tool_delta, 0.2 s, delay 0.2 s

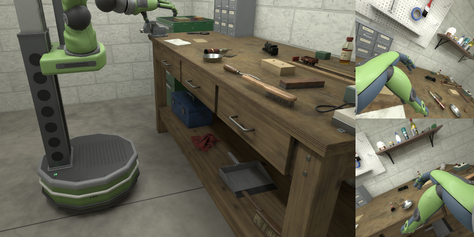R -76 95 1248, 38 49 79, 92 -27 -27, 112, tips 15 -22 143, 23 104 144, 6 105 144. L -28 36 2013, 43 43 -79, -90 20 -38, 113, tips 15 23 143, 23 -104 144, 6 -105 144. Camera 1230, -1 41 91, 100 1 0

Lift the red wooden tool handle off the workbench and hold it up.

R508529553504492516466t500517501i500481500m500480500 L508496582485477522467t500484501i500519500m500520500
